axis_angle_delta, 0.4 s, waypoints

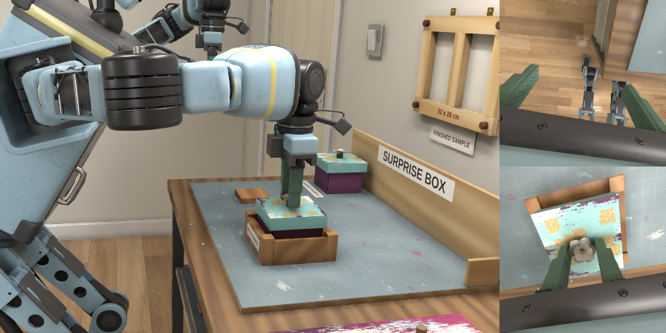R 497 -325 111, 0 1 -100, 15 -99 -1, 33. L 366 229 258, 0 0 -100, 0 -100 0, 110. Base. Camera 329 -1199 412, 10 96 -27, 99 -9 4

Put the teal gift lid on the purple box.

right position: 0.0 0.0 -0.2; rotation: -0.93 0.37 -0.03 0.3; gripper: 2.8
left position: 0.0 0.0 0.0
base: 0.0 0.0 0.0
